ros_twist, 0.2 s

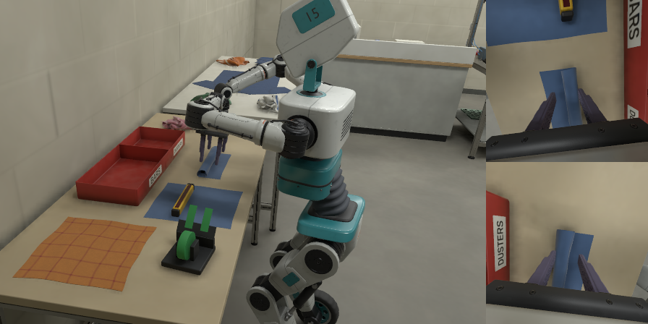R 507 -153 53, 9 3 -100, -96 -26 -9, 54. L 470 -18 53, 9 2 -100, 96 27 9, 54. Base. Camera -272 1360 770, 36 -84 -42, -91 -41 5

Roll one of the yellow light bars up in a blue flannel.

right_twist: {linear: {x: 0.045, y: 0.013, z: -0.003}, angular: {x: -0.10, y: 0.25, z: -0.04}}
right_gripper: {position: 0.057}
left_twist: {linear: {x: 0.049, y: 0.015, z: -0.003}, angular: {x: -0.07, y: 0.30, z: -0.04}}
left_gripper: {position: 0.057}
cmd_vel: {linear: {x: 0.000, y: 0.000}, angular: {z: 0.00}}
